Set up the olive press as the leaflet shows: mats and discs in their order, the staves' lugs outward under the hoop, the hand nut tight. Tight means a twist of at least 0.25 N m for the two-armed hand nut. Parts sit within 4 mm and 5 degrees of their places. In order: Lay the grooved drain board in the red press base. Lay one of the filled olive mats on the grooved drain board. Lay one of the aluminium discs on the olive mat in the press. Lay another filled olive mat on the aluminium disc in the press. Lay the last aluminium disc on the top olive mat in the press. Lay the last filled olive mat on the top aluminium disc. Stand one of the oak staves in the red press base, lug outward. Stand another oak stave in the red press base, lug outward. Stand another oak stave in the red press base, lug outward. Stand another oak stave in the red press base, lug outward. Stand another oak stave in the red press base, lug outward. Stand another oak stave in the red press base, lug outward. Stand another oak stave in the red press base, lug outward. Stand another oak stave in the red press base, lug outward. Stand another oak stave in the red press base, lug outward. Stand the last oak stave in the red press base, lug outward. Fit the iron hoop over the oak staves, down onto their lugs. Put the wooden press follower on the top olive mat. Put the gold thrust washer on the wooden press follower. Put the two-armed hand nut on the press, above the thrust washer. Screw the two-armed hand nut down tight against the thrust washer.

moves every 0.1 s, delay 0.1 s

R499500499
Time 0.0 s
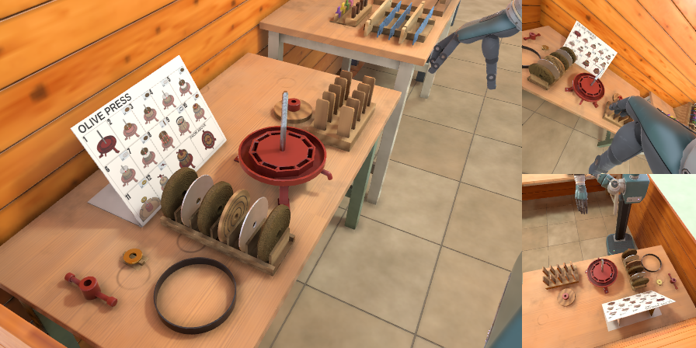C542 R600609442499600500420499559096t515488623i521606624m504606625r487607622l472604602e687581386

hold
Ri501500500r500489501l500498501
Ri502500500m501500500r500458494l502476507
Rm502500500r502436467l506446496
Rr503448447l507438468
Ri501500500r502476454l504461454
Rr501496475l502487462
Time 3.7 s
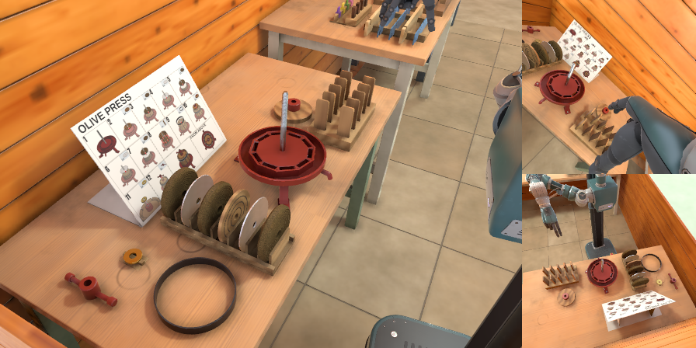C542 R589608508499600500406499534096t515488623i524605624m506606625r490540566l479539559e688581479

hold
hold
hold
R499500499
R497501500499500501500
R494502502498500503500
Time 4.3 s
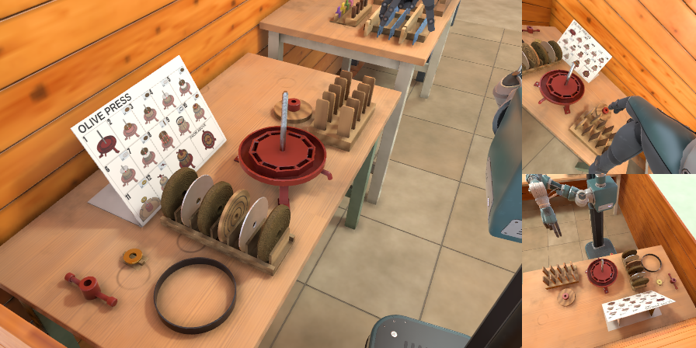C542 R589609508499600499406499534096t515488623i524605624m506606625r490540566l479539559e688581480

R491503503496500504500e498512510
R488504504495500505500e495516514
R483506504494501506500e493518517
R479507505492501508500e490520519
R475508505491500509500e488523521
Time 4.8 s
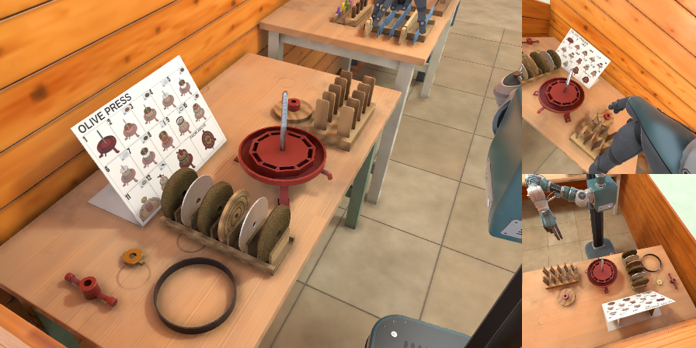C542 R581611511488599489407493535096t515488623i524605624m506606625r490540566l479539559e685589487

R472509504490500509500e485525522
R468510502489500508500e480526524
R467512499488500506500e475528525
R465514496488499504500e473528524
R462515491487499503500e466527524
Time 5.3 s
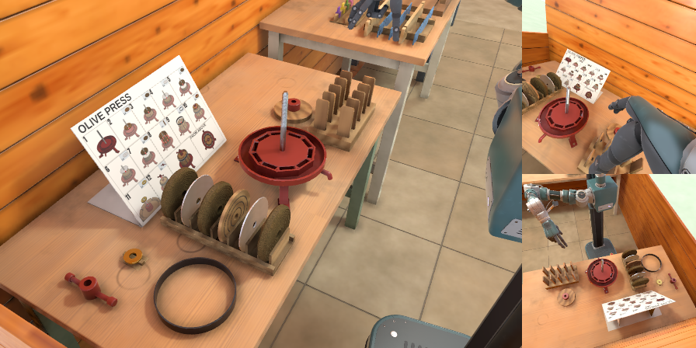C542 R565617512476592469408488536096t515488623i524605624m506606625r490540566l479539559e674603500

R458514487487498501500e463526523
R454513482487497500500e456523522
R450512476488497499500e451519519
R448510470489497498500e447516516
R447507465491496496500
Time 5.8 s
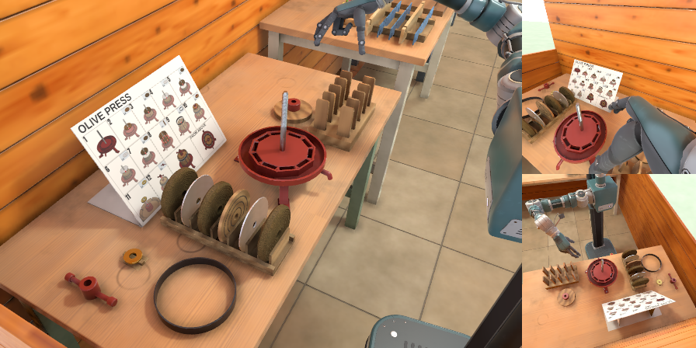C542 R542623503478584450406496534096t515488623i524605624m506606625r490540566l479539559e649614511

R447504460493495495500
R448502455495495495500
R451500450497496494500e440492499
R456498447500496492500
R460495446504497491500
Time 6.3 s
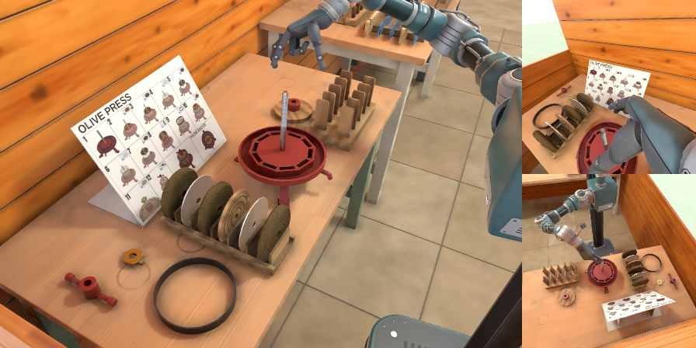C542 R515625481492579440404509525096t515488623i524605624m506606625r490540566l479539559e616616512

R463496445506498491500
R466494446508499492500
R471492447510500493500e459447477
R475492449511500494500e466440474
R478489453513502496500e466448469
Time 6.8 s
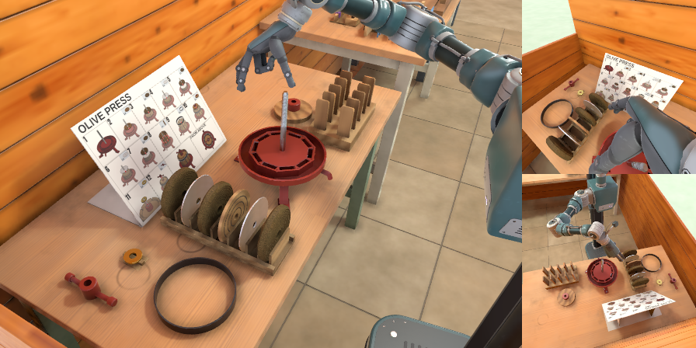C542 R496622452508587451406522525096t515488623i524605624m506606625r490540566l479539559e588600502

R480491455514503497500e465463466
R483492461515504498500e470468465
R486491465515505500500e475470465
R489490468514505501500e480472465
R491489472513505502500e483474466
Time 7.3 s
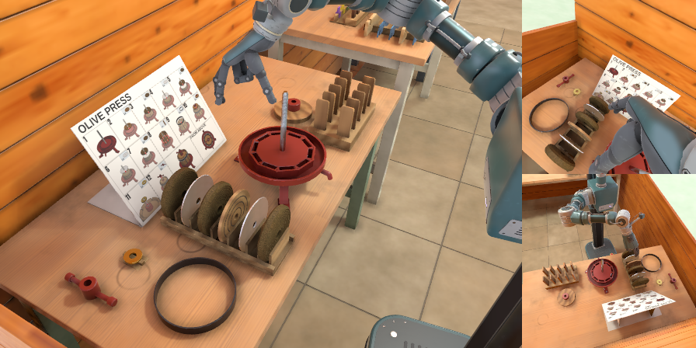C542 R487618433508596474409518537096t515488623i524605624m506606625r490540566l479539559e573582483

R492490476513505502500e486477467
R493491479512504503500e489479470
R494492482510504503500e492483473
R495492485509504504500e494486476
R497493488507503503500e495489480
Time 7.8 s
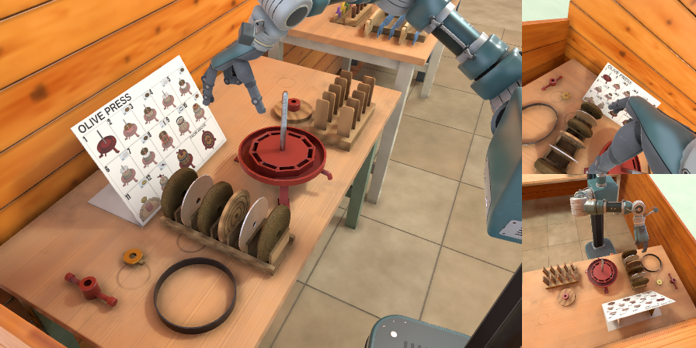C542 R482614424503600494412505546096t515488623i524605624m506606625r490540566l479539559e568571468

R498494490506502502500e497492485
R499496493504502502500e497495489
R500498495
hold
hold
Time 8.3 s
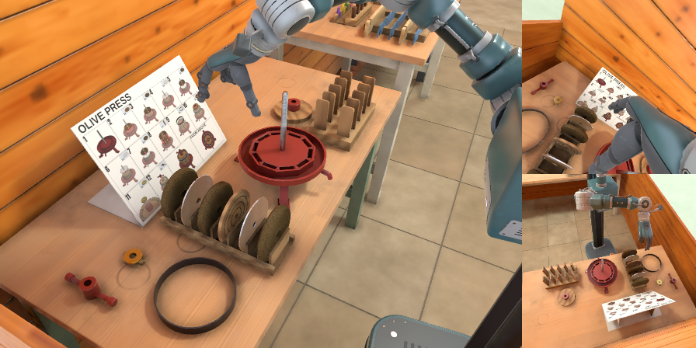C542 R482612421500600499413500549096t515488623i524605624m506606625r490540566l479539559e567568464

R500499499
hold
R501500498501500500500t500503501i500494501m500497500
R501505498t500508501i500489501m500492500
R501510498t500512501i500486501m500488500
R501520499t500511500i500488500m500488500
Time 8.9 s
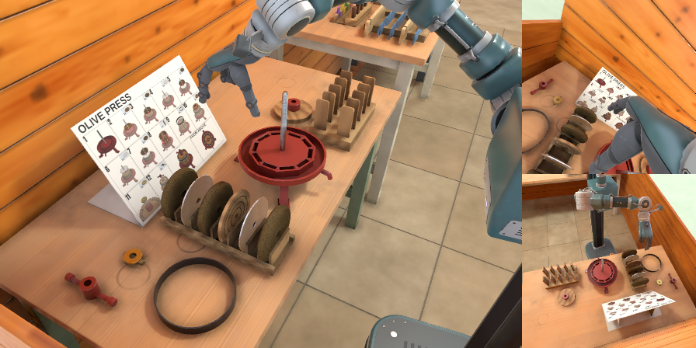C542 R481613421500600500413500549091t515493624i524597626m506601625r490540566l479539559e567569464

R501528499t500511500i500489500m500488500
R501537499t500512500i500489500m500488500e495513506
R501542498t500514500i500489500m500488500e494514505
R501544498t500512500i500489500m500488500e492516504
R501545499t500511500i500488500m500488500e492518504
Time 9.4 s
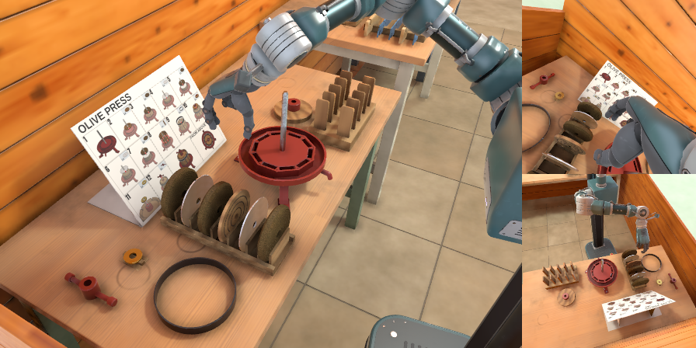C542 R481631421500600500413500549053t515512624i524579626m506582625r490540566l479539559e564576466

R501545499t500510500i500488500m501488500e492519503
R501544498t500509500i500494500m501489500e491520502
R501544498t500509500i500496500m500495500e491520501
R501544498t500503500m500496500e491521500
R501540499t500503500e492520500
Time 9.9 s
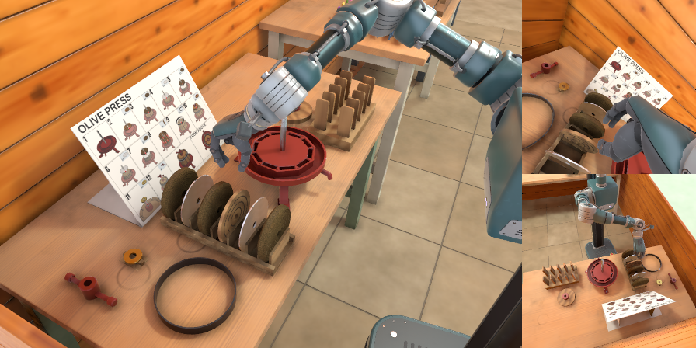C542 R481657421500600500413500549025t515527624i524566626m506567625r490540566l479539559e559586467

R501533499t500504499i500497499m500496499e493517499
R501523498t500502500i500499500m500499500
R502515498
R501506499i500501500m500501500
Rm500501500
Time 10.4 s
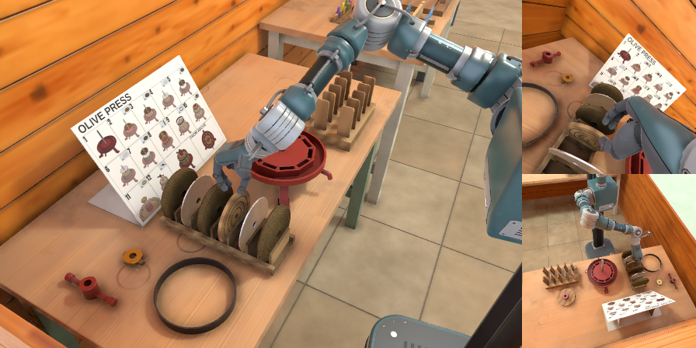C542 R482668421500600500413500549021t515528624i524565626m506565625r490540566l479539559e557591467

hold
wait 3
R501499497
hold
hold
hold
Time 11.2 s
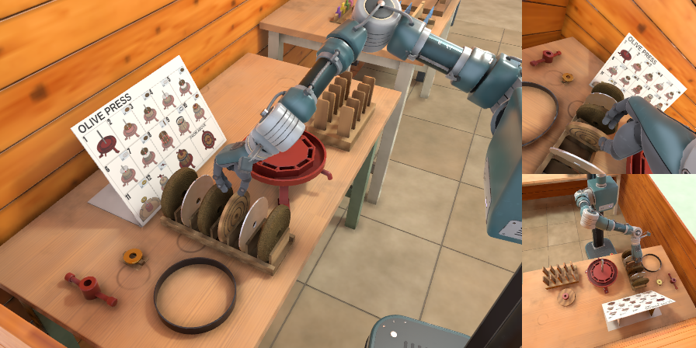C542 R482668421500600500413500549022t515528624i524565625m506565625r490540566l479539559e557591466

R501502499
R501505499
R500511499
R500515498
R500518498
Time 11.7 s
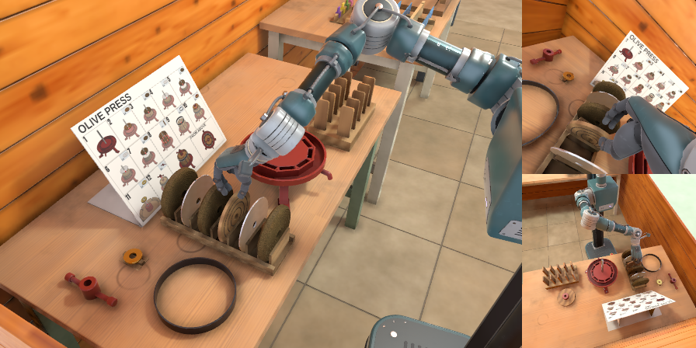C542 R481672421500600500413500549022t515528624i524565625m506565625r490540566l479539559e556594466

R501519499
R501515500e498517504
R501510499e499517505
R500504499
hold
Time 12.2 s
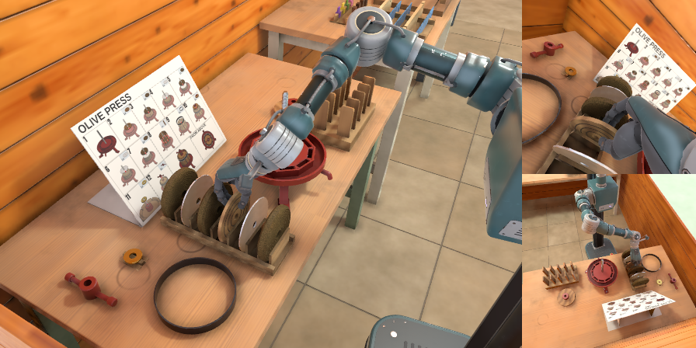C542 R481679421500600500413500549022t515528624i524565625m506565625r490540566l479539559e555600467

hold
R501500499t500503500i500498500m500498500
Rt500505500i500496500m500495500
Rt500505500i500496500
Rt500505500i500496500m500495500
Rt500505500i500495500m500495500
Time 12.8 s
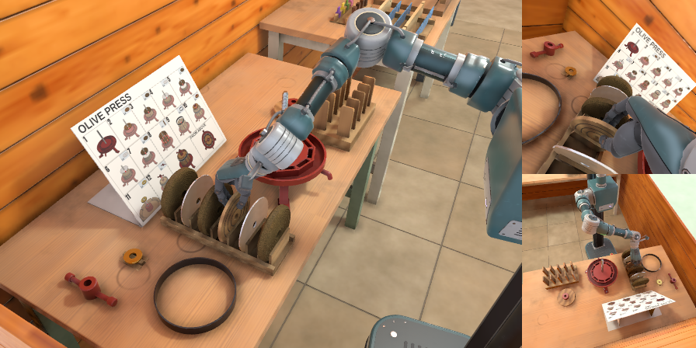C542 R481679421500600500413500549013t515533624i524562625m506560625r490540566l479539559e555600467

Rt500504500m500495500
Rt500505500i500495500m500495500
Rt499500500i500495500m500500499
Ri500495500
Rt501511496i499496498m499495497r500501499
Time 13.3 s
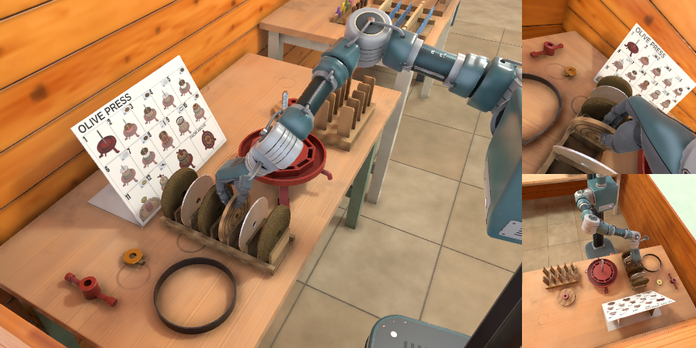C542 R481679421500600500413500549006t515535625i524556626m507557625r490540566l479539559e555600467

Rt502521492i498493496m499490496r500500497l501500498
Rt503528488i497489495m499487495
Ri497489495r500500497l501501497
R501498499r500500497
R500494499t503525489m499488494r500500497l501500497
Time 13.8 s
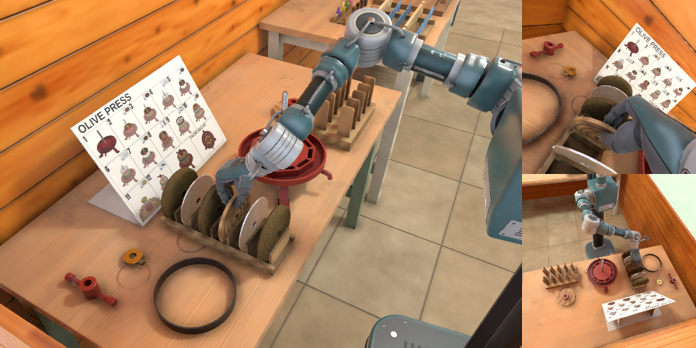C542 R481679421500600500413500549002t515538624i523556625m506555625r490540563l479539557e555600467

R500487499r500500497l500500498
R501476499499500500500
R502467501498501501500r500501497l500500498
R504463505497503502500e510482510
R506466508495506502500l500501498e512482512
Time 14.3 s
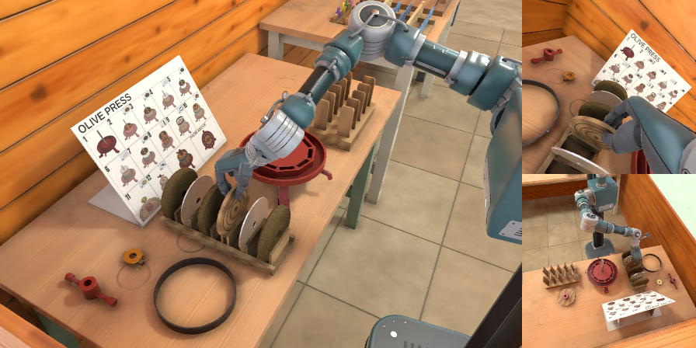C542 R482666422499600498414500551002t515538624i523556625m506555625r490540558l479539553e558594470

R509473512493508503500
R512481516491510504500m499487493r500501499l500501499
R513485519489512504500
R513486519488512503500
R513486518488512503500r499501499l500501499
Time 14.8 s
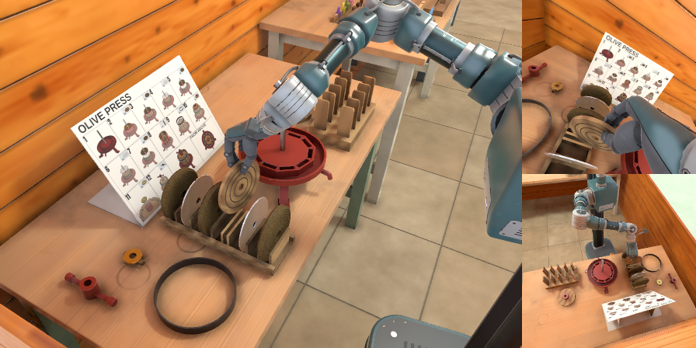C542 R487656430490598482424505565002t515538624i523556625m505555625r490541557l478541552e567591482

R513486518488512503500
R513487518488512502500e522500522
R513487519488511502500
R513487518487511501500
R513488518487511501500
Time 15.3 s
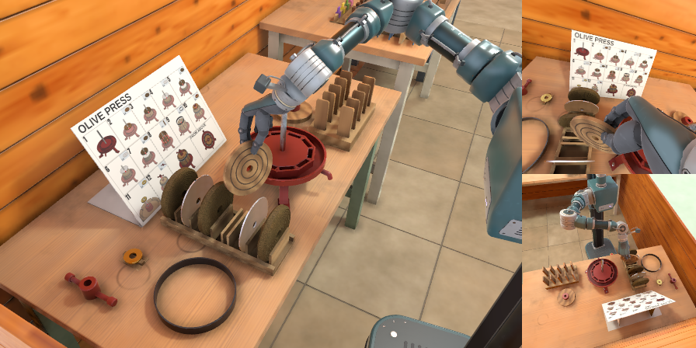C542 R493649439481592465438516576002t515538624i523556625m505555625r490542556l478542551e580592494

R513488518487511501500
R513487518486511500500
R513487519486510500500
R513487519486510499500e527504516
R513487518486509499500
